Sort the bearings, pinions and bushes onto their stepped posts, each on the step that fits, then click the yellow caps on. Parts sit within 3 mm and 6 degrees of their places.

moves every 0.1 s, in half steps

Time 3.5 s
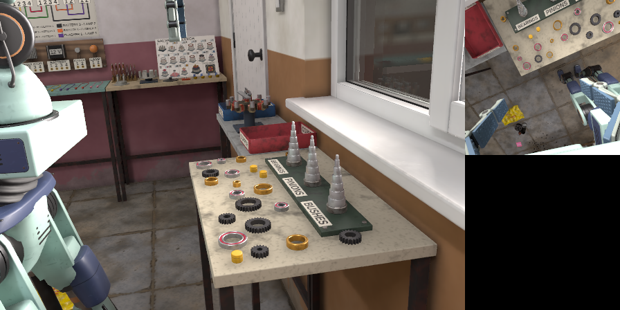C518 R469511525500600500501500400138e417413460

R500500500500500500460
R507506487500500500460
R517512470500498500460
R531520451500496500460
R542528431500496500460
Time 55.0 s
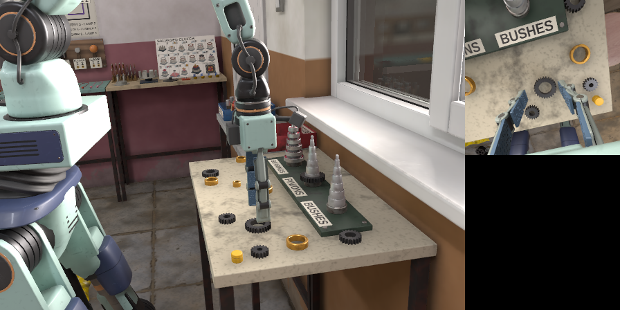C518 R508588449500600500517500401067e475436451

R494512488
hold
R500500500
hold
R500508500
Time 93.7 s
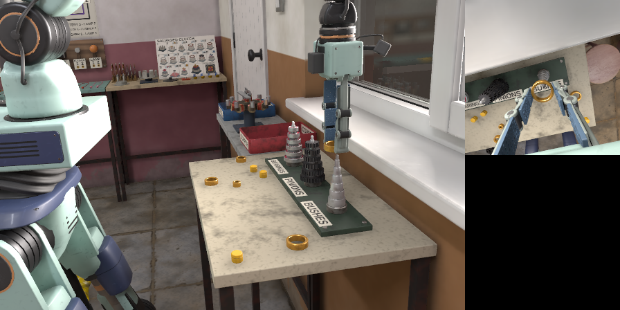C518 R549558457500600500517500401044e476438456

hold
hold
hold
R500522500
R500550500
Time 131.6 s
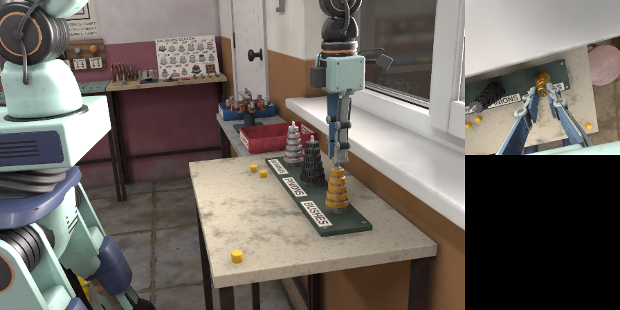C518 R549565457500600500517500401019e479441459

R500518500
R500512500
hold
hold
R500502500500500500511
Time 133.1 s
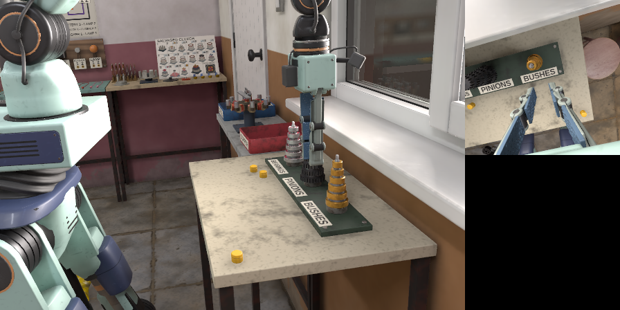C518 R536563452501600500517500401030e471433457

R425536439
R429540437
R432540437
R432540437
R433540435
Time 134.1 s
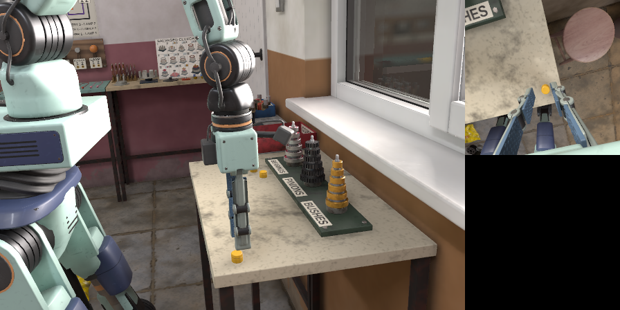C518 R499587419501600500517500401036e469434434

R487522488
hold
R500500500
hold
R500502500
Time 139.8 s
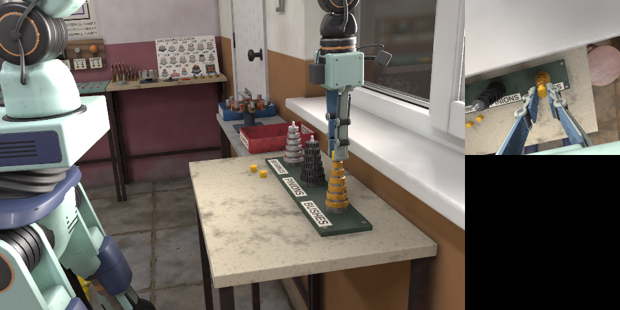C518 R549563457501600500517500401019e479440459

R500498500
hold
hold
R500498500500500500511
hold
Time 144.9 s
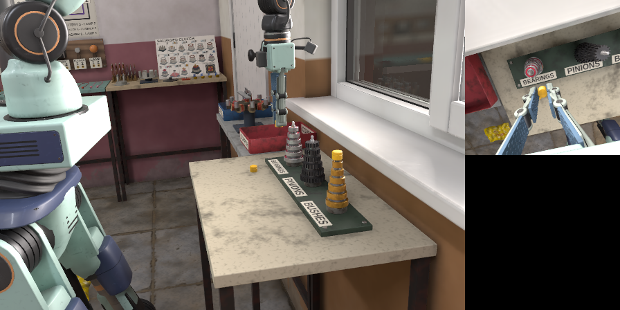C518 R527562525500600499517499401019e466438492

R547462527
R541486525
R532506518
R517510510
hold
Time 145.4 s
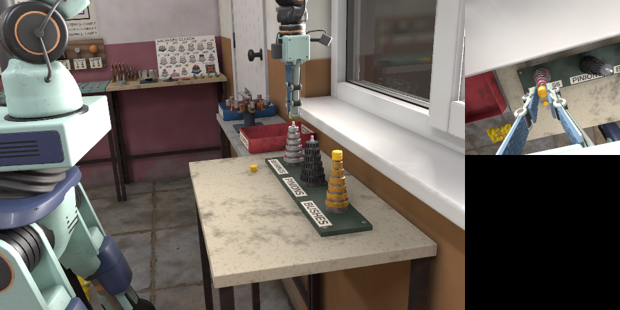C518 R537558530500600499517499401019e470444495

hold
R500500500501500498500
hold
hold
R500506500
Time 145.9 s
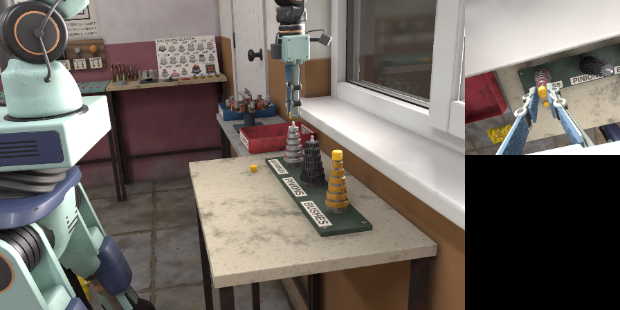C518 R537558530500600500517500401019e470444495

R500514500
R500518500
R500516500
R500512500
R500510500
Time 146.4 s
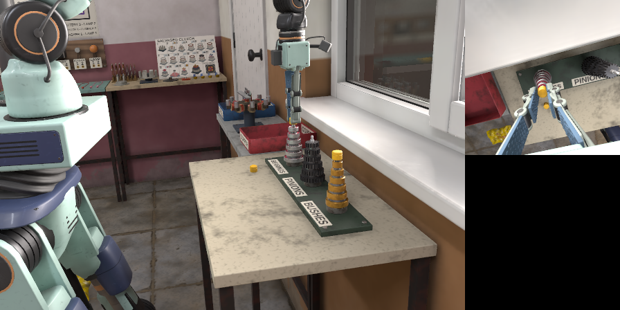C518 R537562530500600500517500401019e471445495

R500514500
R500522500
R500532500
R500540500
R500542500
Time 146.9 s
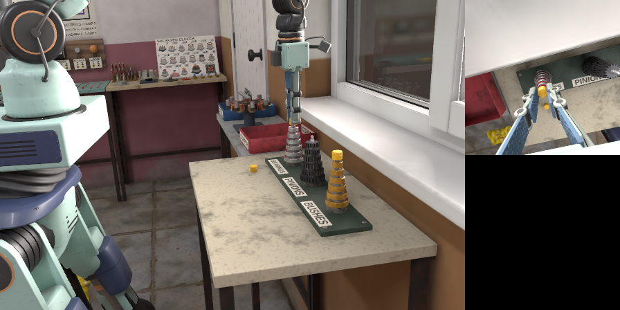C518 R537562530501600500517500401019e472446495

hold
R500542500
hold
R502536501
R502520501
R500502500
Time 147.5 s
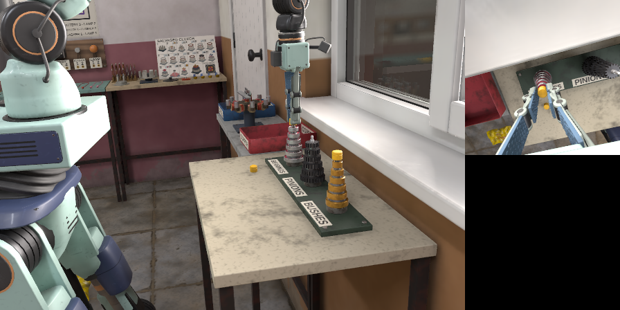C518 R537563530501600500517500401019e472446495

R500498500
hold
hold
R502496501499500502511
hold
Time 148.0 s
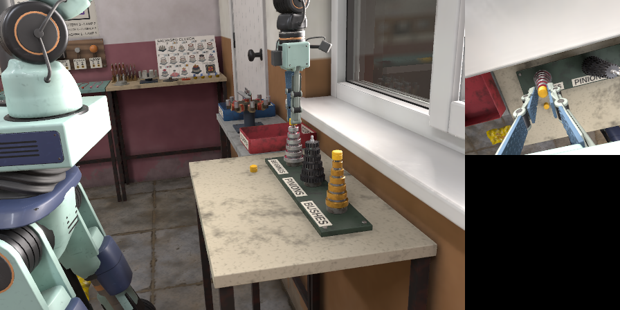C518 R537562531500600499517499401027e471445495

hold
hold
R497492498
R491476499
R475470497
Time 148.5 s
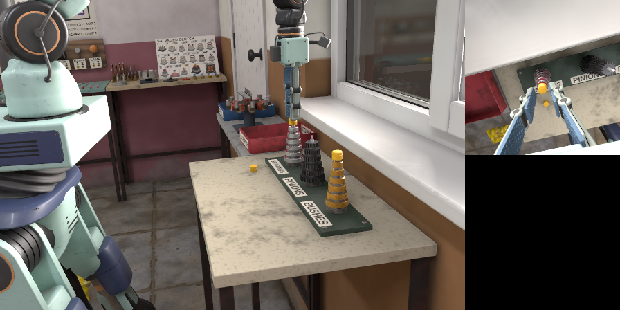C518 R536560530500600500517500401030e470444495

R451480492
R438508490
R433540494
R437566499500498500506
R443580501
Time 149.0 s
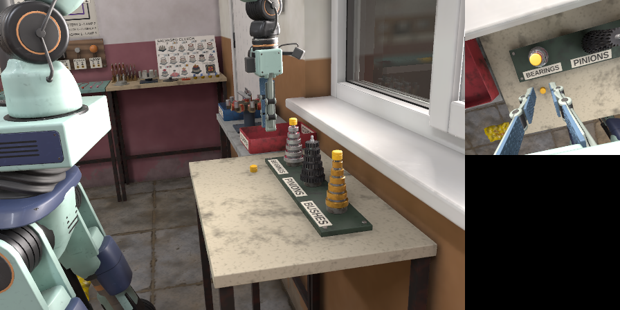C518 R520565529501600500517500401032e463437495

R452586502
R456588503
R466578503
R479560502
R490538500
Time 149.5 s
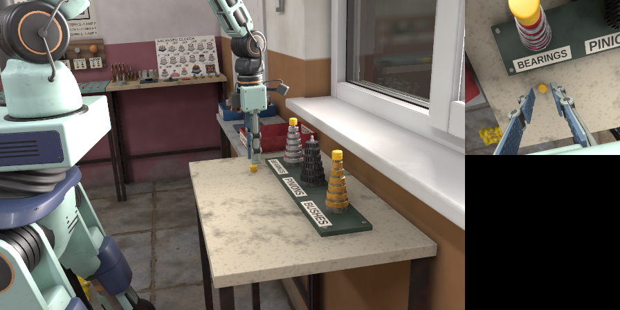C518 R510588530500600499518499402036e467445501

R496516499
hold
hold
hold
R500512500
R500522500
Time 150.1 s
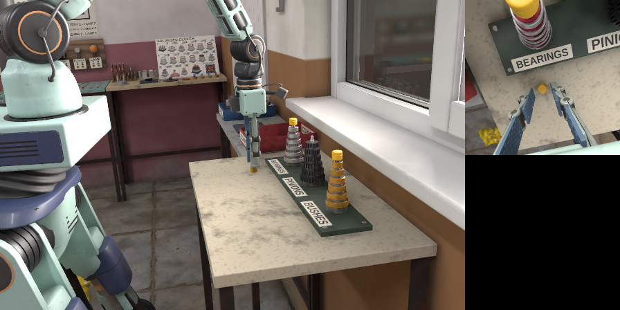C518 R510589530500600500518500402036e468447502

R500522500
R502512501502502501473
R500506500
R500504500500500500500
hold
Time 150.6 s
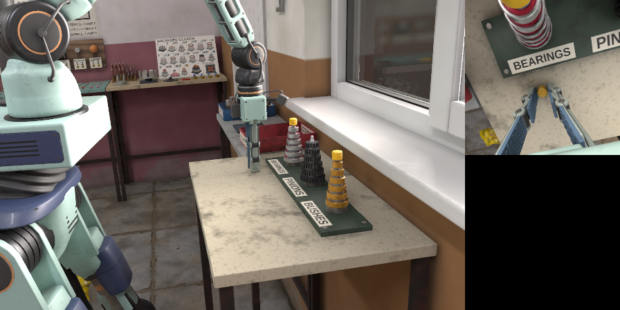C518 R510593530500600500517500401019e470449503

hold
hold
hold
hold
R505478496
R510452490
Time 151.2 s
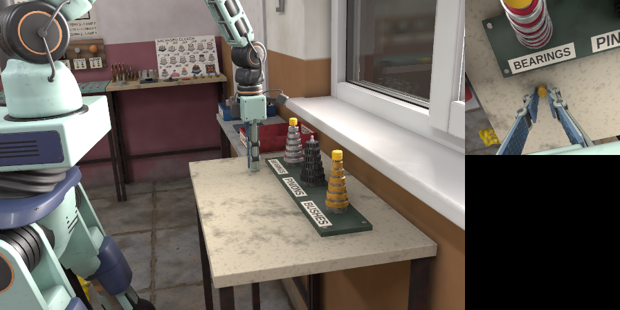C518 R510591530500600500517500401019e469448502

R521436474
R536432460
R549434449
R552440444
R555444441
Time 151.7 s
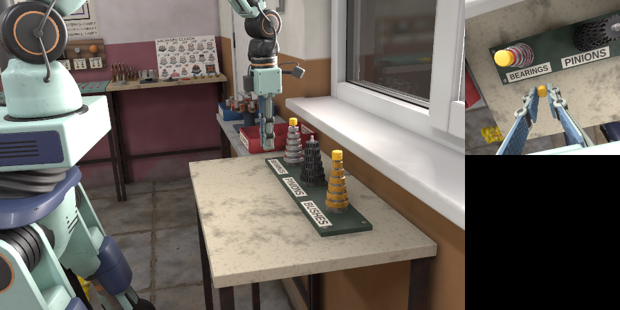C518 R520574518500600500517500401019e467439491

R557444440
R557446440e502488470
R557450440e504490471
R556456442
R555466441
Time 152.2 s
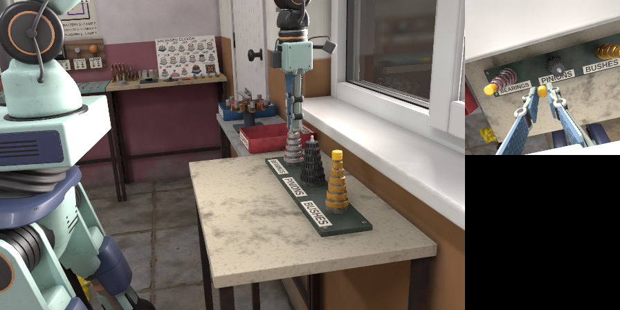C518 R536559501500600500517500401019e469435480

R544488453
R532506466
R517508483
hold
hold
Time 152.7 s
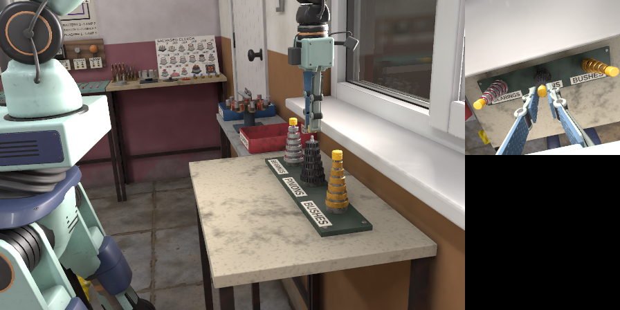C518 R543558493500600500517500401019e473438477

hold
R500508500
R500516500
R499518502
R499516502
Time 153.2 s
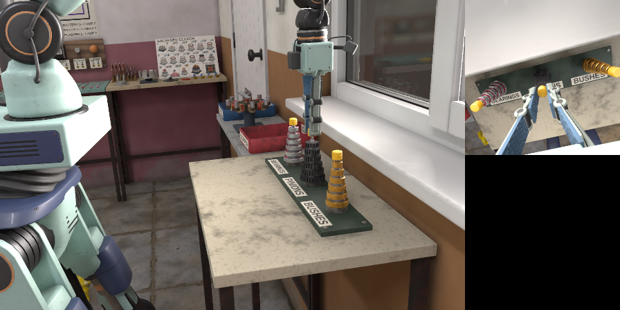C518 R543561493500600500517500401019e474439477

R500512500
R500510500
R500514500
R500522500
R500532500
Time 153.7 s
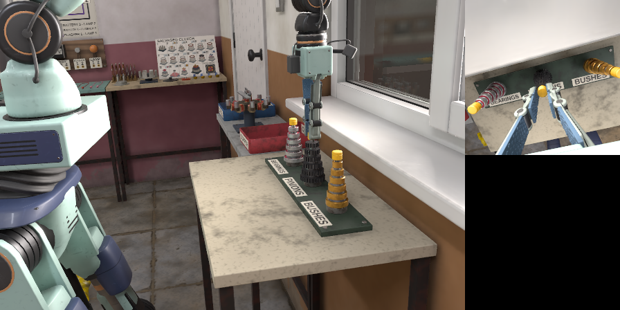C518 R543562494500600500517500401019e475440478

R500540500
R500542500
hold
hold
R500520500
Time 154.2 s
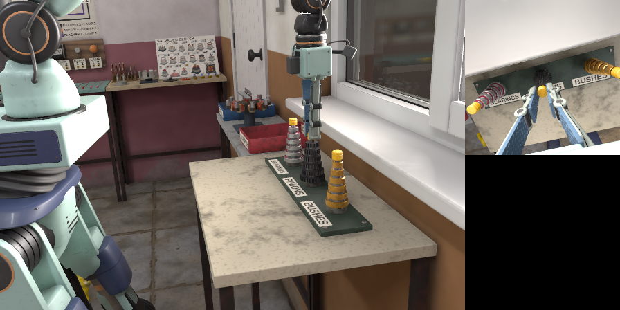C518 R543563493501600500517500401019e475440478

R500502500
R500498500
hold
hold
R500496500500500500511
hold
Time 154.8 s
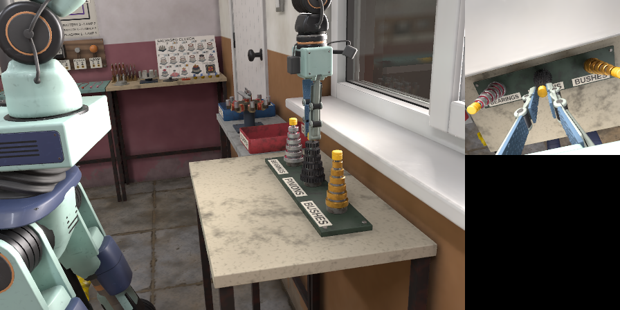C518 R543563493500600500517500401019e474439477

R500498500
hold
R500492500
R496474499
R482456497
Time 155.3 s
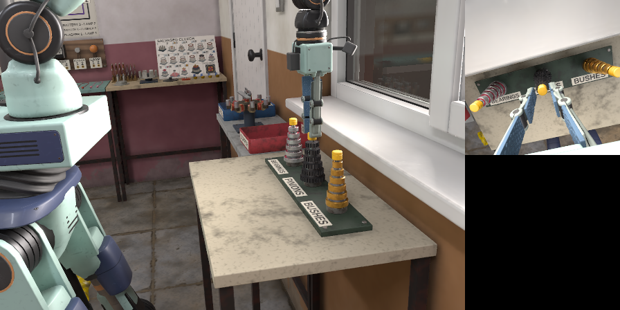C518 R542560493500600500517500401030e473438477

R459448493
R438450490500500500540
R426458486499500502540
R420468485499500502540
R419476486499500502540
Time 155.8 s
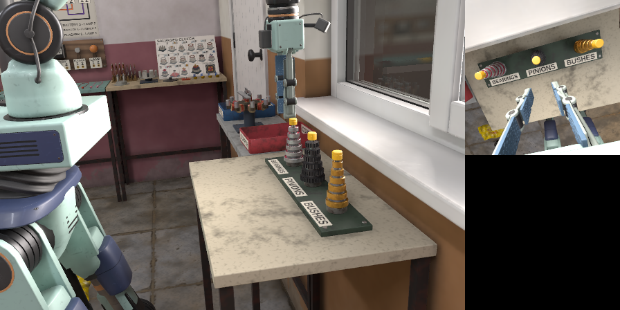C518 R526547491501600500517500401047e457424473

R428480488499500502540
R445486490499500502539
R467492494
R487498498
hold
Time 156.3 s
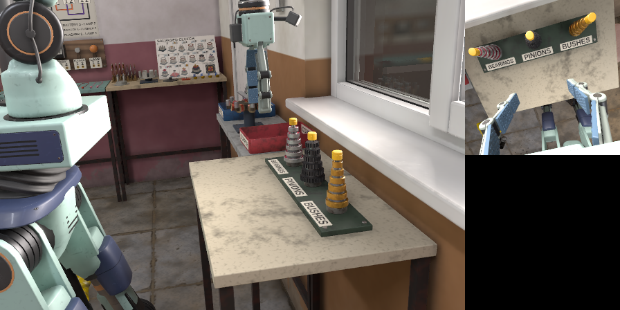C518 R513544489501600500517500401100e447419470

hold
hold
hold
hold
hold
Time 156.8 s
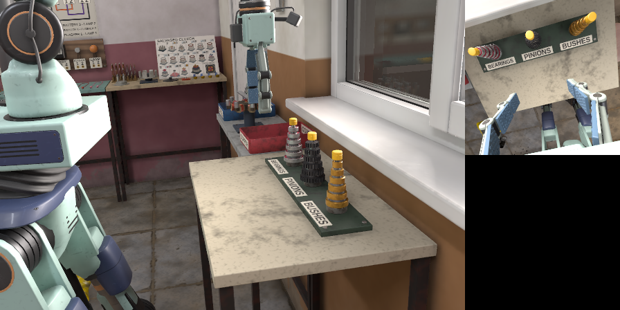C518 R513544489500600500517500401100e447419470

hold
hold
hold
hold
hold
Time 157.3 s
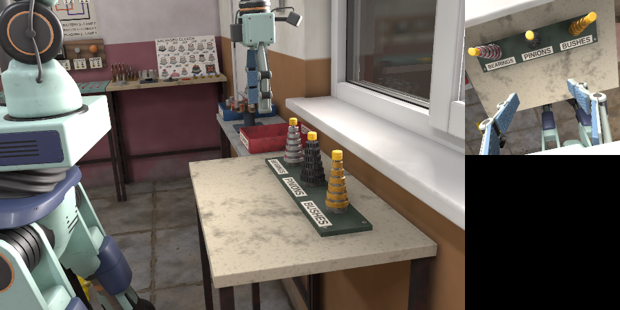C518 R513544489500600500517500401100e447419470

done
